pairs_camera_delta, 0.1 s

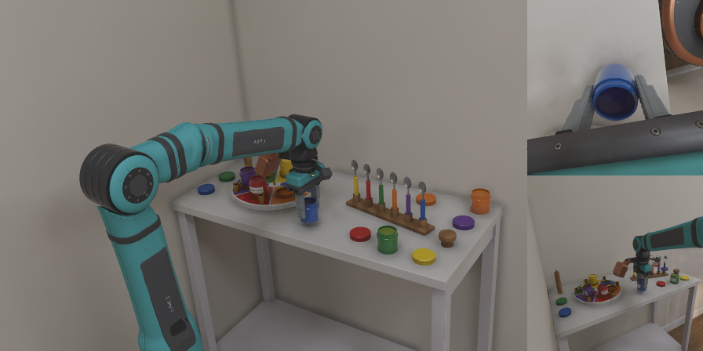R 122 90 1629, 11 90 42, -66 38 -65, 51. Base. Camera 1690, -11 -90 -42

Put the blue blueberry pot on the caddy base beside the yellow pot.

position x=-6 y=-45 z=+18 rotation rx=-0.6 ry=-5.0 rz=-2.3 grip=-12
